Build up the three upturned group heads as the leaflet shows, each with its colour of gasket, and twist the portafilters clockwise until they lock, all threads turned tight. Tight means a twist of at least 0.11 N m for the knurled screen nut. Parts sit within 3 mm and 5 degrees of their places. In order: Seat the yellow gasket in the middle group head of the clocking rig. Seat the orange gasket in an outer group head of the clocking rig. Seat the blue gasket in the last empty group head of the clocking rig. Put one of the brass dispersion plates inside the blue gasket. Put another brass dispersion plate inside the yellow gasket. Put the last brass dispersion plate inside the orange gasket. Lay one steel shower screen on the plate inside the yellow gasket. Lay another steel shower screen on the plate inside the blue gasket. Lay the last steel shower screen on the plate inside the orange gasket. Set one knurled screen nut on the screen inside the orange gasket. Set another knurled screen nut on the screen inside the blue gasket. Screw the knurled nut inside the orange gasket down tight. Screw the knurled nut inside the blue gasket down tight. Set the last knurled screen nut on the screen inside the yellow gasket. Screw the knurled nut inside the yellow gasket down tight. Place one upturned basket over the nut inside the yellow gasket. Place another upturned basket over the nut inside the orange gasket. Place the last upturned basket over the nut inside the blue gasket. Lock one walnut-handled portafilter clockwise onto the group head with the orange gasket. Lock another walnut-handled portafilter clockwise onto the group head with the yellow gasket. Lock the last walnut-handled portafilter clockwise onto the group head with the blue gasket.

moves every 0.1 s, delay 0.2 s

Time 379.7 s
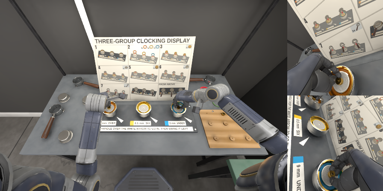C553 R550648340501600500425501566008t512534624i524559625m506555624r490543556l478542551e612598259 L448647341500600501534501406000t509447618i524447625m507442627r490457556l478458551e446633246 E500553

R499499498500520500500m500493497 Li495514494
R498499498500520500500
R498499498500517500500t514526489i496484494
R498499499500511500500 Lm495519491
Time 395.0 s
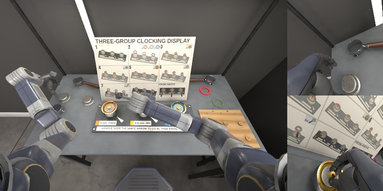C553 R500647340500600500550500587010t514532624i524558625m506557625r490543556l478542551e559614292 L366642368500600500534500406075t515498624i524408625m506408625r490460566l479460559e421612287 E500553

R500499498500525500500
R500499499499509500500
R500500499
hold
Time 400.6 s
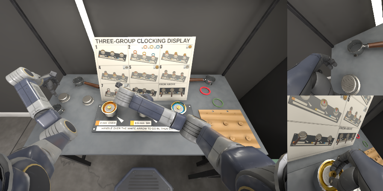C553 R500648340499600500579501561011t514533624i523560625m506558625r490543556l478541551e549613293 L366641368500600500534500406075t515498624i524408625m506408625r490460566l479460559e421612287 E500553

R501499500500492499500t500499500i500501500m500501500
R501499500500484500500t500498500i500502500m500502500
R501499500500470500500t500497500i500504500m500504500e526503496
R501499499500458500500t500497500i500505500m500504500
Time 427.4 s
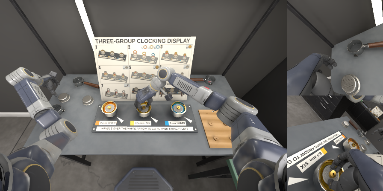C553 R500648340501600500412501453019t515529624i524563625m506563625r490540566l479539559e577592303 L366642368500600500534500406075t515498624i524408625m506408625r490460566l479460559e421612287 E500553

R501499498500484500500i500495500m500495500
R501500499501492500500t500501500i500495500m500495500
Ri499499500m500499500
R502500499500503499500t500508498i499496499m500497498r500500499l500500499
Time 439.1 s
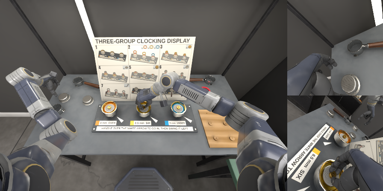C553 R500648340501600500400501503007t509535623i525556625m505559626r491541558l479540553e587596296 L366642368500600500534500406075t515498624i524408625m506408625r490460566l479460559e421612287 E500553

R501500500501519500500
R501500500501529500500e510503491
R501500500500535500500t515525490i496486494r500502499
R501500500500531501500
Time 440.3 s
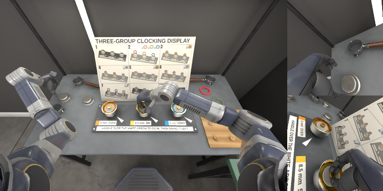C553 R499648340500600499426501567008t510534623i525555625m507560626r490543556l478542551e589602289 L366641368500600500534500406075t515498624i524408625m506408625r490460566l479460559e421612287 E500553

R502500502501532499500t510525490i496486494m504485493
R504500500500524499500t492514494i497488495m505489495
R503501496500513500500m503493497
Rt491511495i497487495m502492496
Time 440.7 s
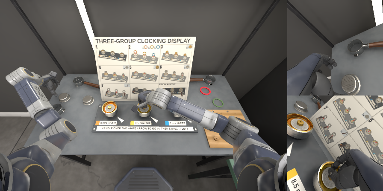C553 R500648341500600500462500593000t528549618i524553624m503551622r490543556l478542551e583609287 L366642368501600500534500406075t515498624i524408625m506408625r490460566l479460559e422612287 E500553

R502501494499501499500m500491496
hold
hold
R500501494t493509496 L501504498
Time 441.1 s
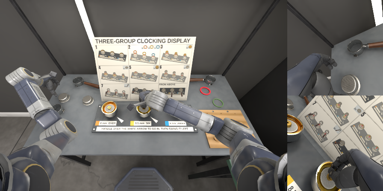C553 R500647341500600501470499596000t528550618i525556626m507552624r490543556l478542551e581610287 L366642368500600500534500406075t515498624i524408625m506408625r490460566l479460559e421612287 E500553

R501499494t494501500i497491496m499497497r500499502l500500501 L501511498
R501498494t491487504i499502498m500507500r500498505l500499503 L501519498
R500495494t490477506i499510500m500514501r500496507l501498507 L501522498
R500489495t490478506i500510500m500515502r500498507l501498506 L501522498
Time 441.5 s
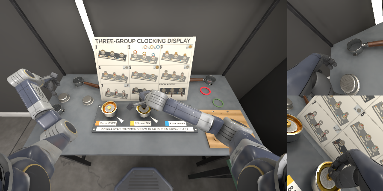C553 R500647341500600500470500596000t527550619i525556626m506552624r490543557l478541552e581610287 L366646368501600500534500406075t515498624i524408625m506408625r490460566l479460559e422613285 E500553

R503483498t494486503i500509501e502492508 L501520499
R511477499499502500500m500504501r500501503l500500502e506490507 L501518500
R521473499500504500500t498498500r500500502l500500502e511491502 L501514500
R534476498500505500500m500499500e519494492 L501510499
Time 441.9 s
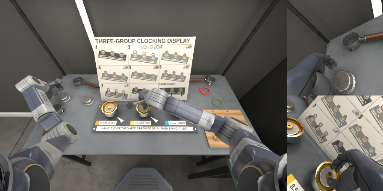C553 R501641340500600500470500596025t516528625i524567626m506568626r490540564l479539558e582607290 L366655368501600500534500406075t515498624i524408625m506408625r490460566l479460559e422615285 E500553

R545481497500506500500e526497482 L501506498t500496500i500504500m500504500
R551487496500506500500e529499475 L501502498t500495500i500505500m500505500
R552493496499505500500e528501470 Lt500495500i500505500m500505500
R552497497499506500500e526501467 Lt500495500i500505500m500505500
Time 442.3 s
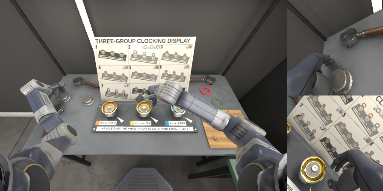C553 R517631339500600500479500598026t515526625i524568626m506567626r490540566l479539560e593606282 L366660368501600500533500406072t515497624i524410625m506410625r490460566l479460559e422615284 E500553

R552498497500506499500 Lt500495500i500505500m500505500
R552499497500506499500 Li500505500m500505500
R552500497500506500500 Lt500496500i500505500m500505500
R552500497500506500500e516496466 Lt500501500i500501500m500505500
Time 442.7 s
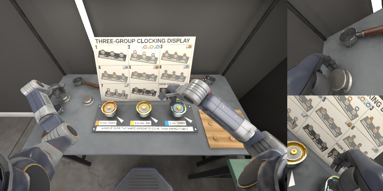C553 R540630338500600500487500599026t515526625i524568626m506567626r490540566l479539560e603607266 L366660368501600500534500406059t515491624i524416625m506416625r490460566l479460559e422615284 E500553

R553499497500506499500 Lm500502500
R553499497500506500500 Lt500494500i500502500r500500499
R552500497500506500500 Lt500487499i499505500m500503499r500500497l500500498
R552500497499506500500e507493476 Lt501483499i499507500m500506499
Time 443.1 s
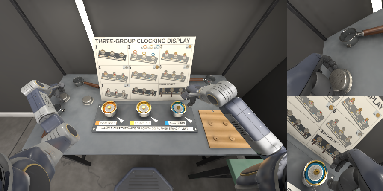C553 R563630337500600500497500600026t515526625i524568626m506567626r490540566l479539560e609605250 L366660368500600500534500406058t515492624i524418625m506419626r490460566l479460559e422615284 E500553

R552499497500506500500e507491479 Lm500507498r500500497l500500497
R552500497500506499500e505493481 Li499509499m500509498r500500497
R552501497500506499500e504494484 Lr500500497l501500498
R549501497500506500500e503495488 Lt500485498r500500497l501499498
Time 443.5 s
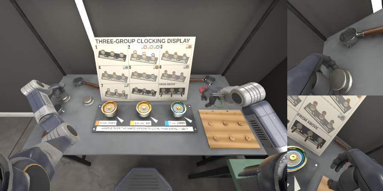C553 R586630336500600499506501600026t515526625i524568626m506567626r490540566l479539560e611603240 L366660368500600500534500406055t515488624i524418626m506419625r490460563l479460557e422615284 E500553

R544502497500506500500e503496491 Lm500507499r500500497l501499498
R536503498500504500500e502497494
R529505498500503500500e501498496 Lr500499497l500500498
R520506498501503500500e500499497
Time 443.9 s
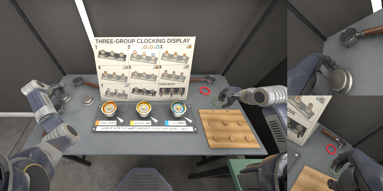C553 R606631336500600499514501599026t515526625i524568626m506567626r490540566l479539560e612601235 L366660368500600500534500406054t515489624i524419625m506420625r490460559l479460554e422615284 E500553

R512506498e499501498 Ll500500498
R505503499500501499500
Lr499499499l500499499
hold
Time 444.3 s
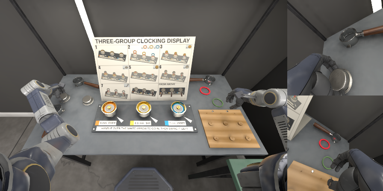C553 R614634335499600500517501598026t515526625i524568626m506567626r490540566l479539560e612601234 L366660368500600500534500406054t515489624i524419625m506420625r491459557l479459552e422615284 E500553

hold
Lt501484498r500498499l500499499
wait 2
R499500499
hold
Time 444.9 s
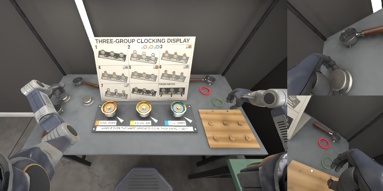C553 R614634335500600499518501598026t515526625i524568626m506567626r490540566l479539560e612601234 L366660368500600500534500406054t515489624i524419625m506420625r490457556l478458551e422615284 E500553

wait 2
L500497499
L500494499
L500489499
L501483499
L506475498500501500500
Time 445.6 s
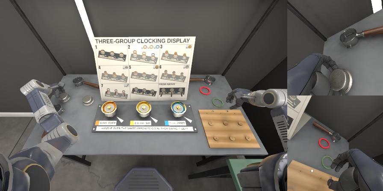C553 R614634335500600499518501598026t515526625i524568626m506567626r490540566l479539560e612601234 L366658368500600500534500406054t515489624i524419625m506420625r490457556l478458551e422615284 E500553

L512468497499503500500
L524466494499503500500
L535467491500503500500
L544476489500504500500
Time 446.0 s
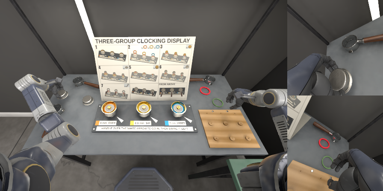C553 R614634335500600499518501598026t515526625i524568626m506567626r490540566l479539560e612601234 L370647367500600500531500405054t515489624i524419625m506420625r490457556l478458551e424616285 E500553

L549484489500504499500
L551491489499504499500
L551496488499504499500
L552499488500504499500
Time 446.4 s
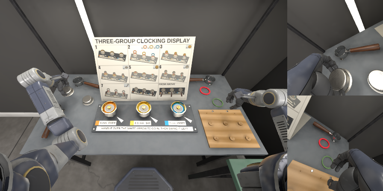C553 R614634335500600499518501598026t515526625i524568626m506567626r490540566l479539560e612601234 L389637363500600500526500403054t515489624i524419625m506420625r490457556l478458551e433622279 E500553

L552500488500504500500
L552500488499503500500
L552500489499503499500
L552500489500504499500
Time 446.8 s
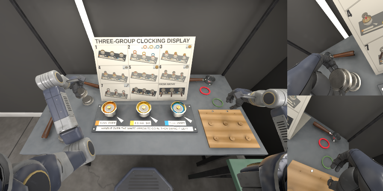C553 R614634335500600499518501598026t515526625i524568626m506567626r490540566l479539560e612601234 L412636358499600500520500402054t515489624i524419625m506420625r490457556l478458551e440627271 E500553

R499499499 L551500488500504500500
L551500488500504499500
L551500488500504499500
L551500489499504500500
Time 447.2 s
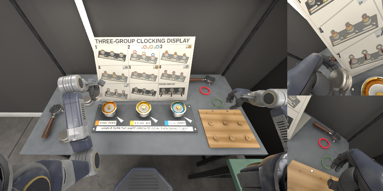C553 R614634335500600499518501598026t515526625i524568626m506567626r490540566l479539560e612601234 L436636353499600500515500401054t515489624i524419625m506420625r490457556l478458551e445630264 E500553

L551500489499504500500
L551500488500503499500
L551500488500503499500
L550500488500504500500
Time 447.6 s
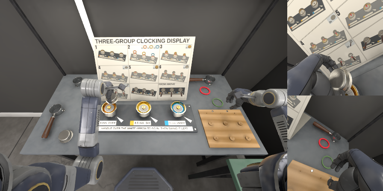C553 R614634335500600499518501598026t515526625i524568626m506567626r490540566l479539560e612601234 L459636349500600500509500400054t515489624i524419625m506420625r490457556l478458551e448631261 E500553

L550500489500504500500
L548502489500504499500
L544502490500503499500
L536503492500503500500t502485498i500508499
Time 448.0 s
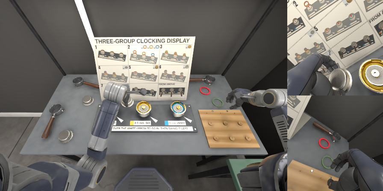C553 R614634335500600499518501598026t515526625i524568626m506567626r490540566l479539560e612601234 L481637344500600500504500400054t515489624i524419625m506420625r490457556l478458551e451630262 E500553

L528505493
L520506494500502499500
L512505496
L505503498
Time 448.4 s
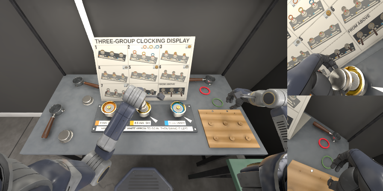C553 R614634335500600499518501598026t515526625i524568626m506567626r490540566l479539560e612601234 L497639340499600500500500400054t516489624i524419625m506420625r490457556l478458551e454629263 E500553

hold
hold
hold
hold
hold
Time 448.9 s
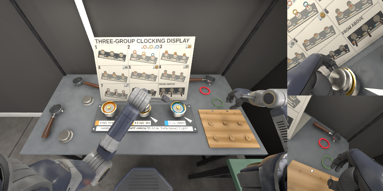C553 R614634335500600499518501598026t515526625i524568626m506567626r490540566l479539560e612601234 L499640340500600500499500400054t516489624i524419625m506420625r490457556l478458551e454629263 E500553

L497499499
hold
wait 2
L499503499
L498506500
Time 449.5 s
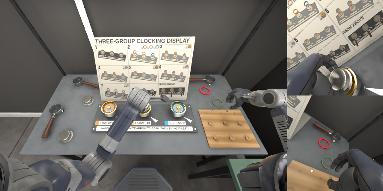C553 R614634335500600499518501598026t515526625i524568626m506567626r490540566l479539560e612601234 L499640340500600500499500400054t516489624i524419625m506420625r490457556l478458551e454629263 E500553

L498508500
L499508499
L499507499
L499505499
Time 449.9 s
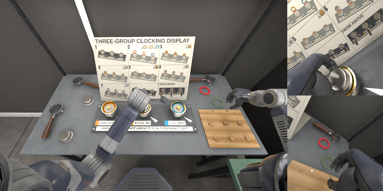C553 R614634335500600499518501598026t515526625i524568626m506567626r490540566l479539560e612601234 L498643340500600500499500400054t516489624i524419625m506420625r490457556l478458551e453630262 E500553

L499504499
L499503499
hold
hold
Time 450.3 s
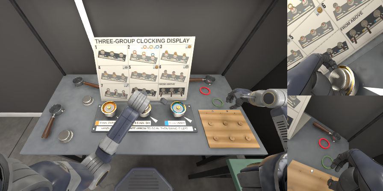C553 R614634335500600499518501598026t515526625i524568626m506567626r490540566l479539560e612601234 L498646340500600500499500400054t516489624i524419625m506420625r490457556l478458551e453630261 E500553

Lt500485499
hold
Lt500488499i499506500m500506499
Lt500496500i500502500m500502500
L499498499t501501500i500499500m500499500
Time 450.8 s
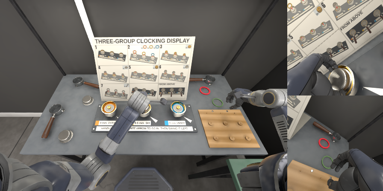C553 R614634335500600499518501598026t515526625i524568626m506567626r490540566l479539560e612601234 L498646340500600500499500400054t515489624i524419625m506420625r490457556l478458551e453630261 E500553

Lt500502500i500498500m500498500
L499498499t500503500i500496500m500496500
L499498499t500504500i500496500m500496500
L499496499i500496500m500495500r500501502l500501501
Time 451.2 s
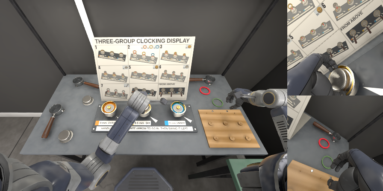C553 R614634335500600499518501598026t515526625i524568626m506567626r490540566l479539560e612601234 L498645340500600500499500400059t516491624i524417625m506417626r490457556l478458551e453630261 E500553

L499491499t500506500i500493500m500492500r500502506l501503503
L497486498r500501505l501502506
L486484495r500501503l500501504
L473485490500501500500r500502504l500500502
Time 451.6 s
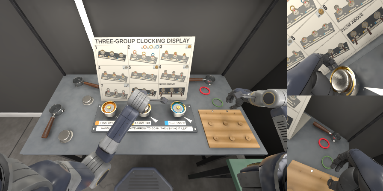C553 R614634335500600499518501598026t515526625i524568626m506567626r490540566l479539560e612601234 L498642340500600500499500400073t515497624i524409625m506409626r490459560l479460554e453630262 E500553

L462489486500502500500l500500502
L454492484500502500500i499500500
L450496482500502500500r500500502
L450498482500503501500l500500502
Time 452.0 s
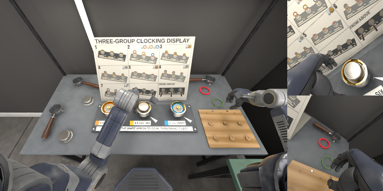C553 R614634335500600499518501598026t515526625i524568626m506567626r490540566l479539560e612601234 L483637335500600500497500400075t515499624i524408625m506408626r490461564l478460557e449632255 E500553

L451499482r500499501
L451499483500502500500r500499501
L450500483500502500500
L449500482500502500500l501501501
